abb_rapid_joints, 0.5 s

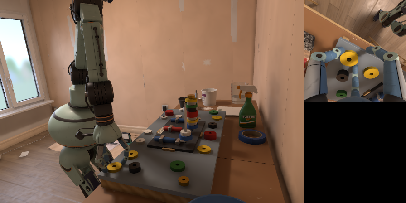R joints 42 34 113 13 28 -144, 312 -310 826, 0 1 -100, 0 100 1, 61, tips 0 -38 147, 34 19 146, -33 19 147. Torso joints 263. Base. Camera 713 -818 1196, -39 88 -25, 92 38 -8
MoveAbsJ [42.4,34.0,112.7,13.2,27.9,-143.8], vmax, fine, tool0;
g_MoveTo 60.6;
Set_thumb [0.0,-38.1,146.6];
Set_index [33.7,19.4,146.5];
Set_middle [-32.8,19.1,146.7];
Set_torso [263.2];
Set_base [0.0,0.0,0.0];

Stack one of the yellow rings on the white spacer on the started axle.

MoveAbsJ [42.4,34.3,112.8,13.4,27.4,-144.0], vmax, fine, tool0;
g_MoveTo 41.8;
Set_thumb [0.0,-31.1,145.6];
Set_index [24.5,14.3,145.5];
Set_middle [-24.0,13.5,144.8];
Set_base [-0.2,-0.2,0.0];
